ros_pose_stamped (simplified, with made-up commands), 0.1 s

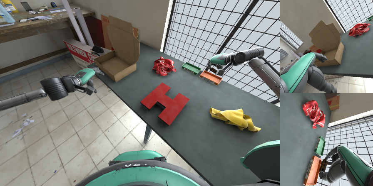R 579 -517 141, 20 -49 -85, 92 39 0, 26, tips 16 17 125, 16 70 125, 6 45 63, -10 43 56, -22 41 50. L 506 197 143, 37 -10 -92, -89 25 -39, 92, tips 15 7 124, 24 -100 126, 6 -100 125, -10 -40 66, -21 -40 59. Base. Head -4 46. Camera 128 -6 521, 61 -5 -79, -7 -100 1
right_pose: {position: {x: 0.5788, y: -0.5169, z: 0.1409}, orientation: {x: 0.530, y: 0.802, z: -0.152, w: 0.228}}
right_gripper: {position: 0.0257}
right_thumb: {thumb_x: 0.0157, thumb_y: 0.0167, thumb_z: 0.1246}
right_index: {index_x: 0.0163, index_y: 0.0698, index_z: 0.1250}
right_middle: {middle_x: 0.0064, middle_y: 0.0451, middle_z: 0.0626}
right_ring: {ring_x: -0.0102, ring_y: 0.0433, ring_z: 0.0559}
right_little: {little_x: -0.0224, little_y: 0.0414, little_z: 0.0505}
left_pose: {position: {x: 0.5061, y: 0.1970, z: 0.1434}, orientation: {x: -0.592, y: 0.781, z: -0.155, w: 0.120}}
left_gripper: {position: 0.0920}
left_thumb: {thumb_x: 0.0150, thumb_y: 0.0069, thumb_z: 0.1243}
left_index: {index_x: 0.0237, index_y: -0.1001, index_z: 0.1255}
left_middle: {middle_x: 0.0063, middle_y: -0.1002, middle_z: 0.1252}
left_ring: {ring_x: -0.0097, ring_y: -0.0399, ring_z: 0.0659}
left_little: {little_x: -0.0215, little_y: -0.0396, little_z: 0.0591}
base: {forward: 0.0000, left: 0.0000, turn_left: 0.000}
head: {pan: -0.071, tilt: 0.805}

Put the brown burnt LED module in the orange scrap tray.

right_pose: {position: {x: 0.5789, y: -0.5170, z: 0.1426}, orientation: {x: 0.530, y: 0.802, z: -0.152, w: 0.228}}
right_gripper: {position: 0.0106}
right_thumb: {thumb_x: 0.0178, thumb_y: 0.0388, thumb_z: 0.1205}
right_index: {index_x: 0.0184, index_y: 0.0497, index_z: 0.1188}
right_middle: {middle_x: 0.0063, middle_y: 0.0451, middle_z: 0.0625}
right_ring: {ring_x: -0.0103, ring_y: 0.0426, ring_z: 0.0565}
right_little: {little_x: -0.0219, little_y: 0.0414, little_z: 0.0509}
left_pose: {position: {x: 0.5063, y: 0.1976, z: 0.1439}, orientation: {x: -0.592, y: 0.781, z: -0.155, w: 0.120}}
left_gripper: {position: 0.0925}
left_thumb: {thumb_x: 0.0150, thumb_y: 0.0075, thumb_z: 0.1247}
left_index: {index_x: 0.0237, index_y: -0.1007, index_z: 0.1256}
left_middle: {middle_x: 0.0064, middle_y: -0.1004, middle_z: 0.1256}
left_ring: {ring_x: -0.0097, ring_y: -0.0398, ring_z: 0.0659}
left_little: {little_x: -0.0213, little_y: -0.0395, little_z: 0.0588}
base: {forward: 0.0000, left: 0.0001, turn_left: 0.000}
